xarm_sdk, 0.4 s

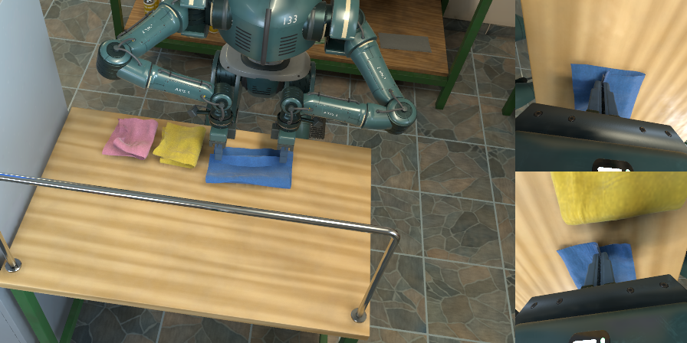R 362 -98 828, 19 0 -98, -98 0 -19, 2. L 344 93 829, 18 0 -98, 98 -1 18, 2. Base. Camera 1479 34 2210, -61 -1 -79, -10 99 7
right.set_servo_cartesian([361.9, -97.6, 827.6, -169.3, 0.0, -90.1])
right.set_gripper_position(17)
left.set_servo_cartesian([343.6, 93.2, 828.8, 169.7, -0.1, 89.4])
left.set_gripper_position(17)
base.move(0.0, 0.0, 0.0)

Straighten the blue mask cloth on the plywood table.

right.set_servo_cartesian([361.8, -95.6, 827.6, -169.3, 0.0, -90.1])
right.set_gripper_position(0)
left.set_servo_cartesian([343.1, 95.2, 828.4, 170.2, -0.1, 89.5])
left.set_gripper_position(0)
base.move(-0.1, -0.1, 0.0)
